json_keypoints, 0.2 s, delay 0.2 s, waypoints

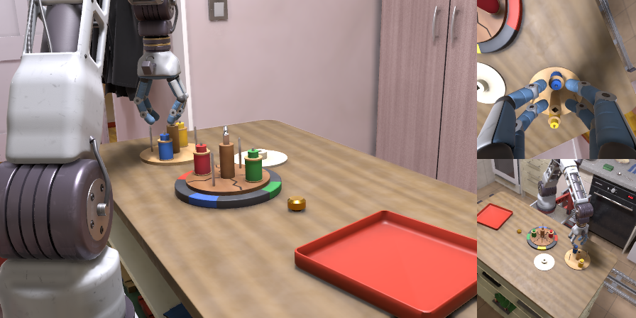R 620 490 111, 0 1 -100, -82 57 0, 28, tips 19 -22 146, 18 22 146, -18 22 146, -18 -22 146. Base. Camera 251 -664 373, 42 86 -30, 89 -44 -4
{"arm": {"points": [619.8, 488.9, 230.6, 640.1, 476.1, 110.5, 600.2, 503.5, 110.6], "thumb": [18.9, -22.4, 146.4], "index": [18.4, 22.1, 146.4], "middle": [-18.4, 21.9, 146.4], "ring": [-18.4, -21.9, 146.3]}, "base": [0.0, 0.0, 0.000]}

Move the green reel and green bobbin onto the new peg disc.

{"arm": {"points": [627.3, 460.4, 268.6, 648.8, 449.1, 148.5, 606.4, 473.6, 148.6], "thumb": [19.0, -23.1, 146.3], "index": [18.4, 21.8, 146.4], "middle": [-18.4, 22.4, 146.4], "ring": [-18.4, -22.1, 146.1]}, "base": [0.0, -1.0, -0.001]}
